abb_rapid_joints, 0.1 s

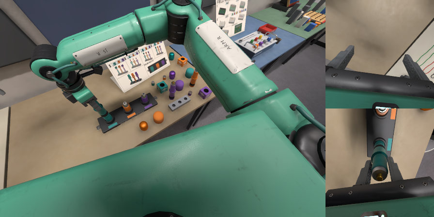R joints 102 -7 -97 91 -78 82 156, 441 185 171, 0 -1 -100, -87 -50 0, 35. L joints 99 80 -75 113 -78 112 -107, 447 460 298, -1 0 -100, -60 80 1, 110. Torso joints 593. Base. Camera 117 -17 567, 48 -15 -86, -30 -95 0
T_ROB_R: MoveAbsJ [101.6,-6.9,-96.9,90.6,-78.5,82.1,156.3], vmax, fine, tool0;
T_ROB_R: g_MoveTo 35.1;
T_ROB_L: MoveAbsJ [99.1,80.1,-75.2,113.4,-78.5,111.6,-107.2], vmax, fine, tool0;
T_ROB_L: g_MoveTo 110.0;
Set_torso [592.9];
Set_base [0.0,0.0,0.0];

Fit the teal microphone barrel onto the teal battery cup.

T_ROB_R: MoveAbsJ [101.7,-7.1,-97.5,91.0,-78.9,81.9,158.5], vmax, fine, tool0;
T_ROB_R: g_MoveTo 44.1;
T_ROB_L: MoveAbsJ [99.2,80.2,-75.1,113.5,-78.4,111.7,-107.1], vmax, fine, tool0;
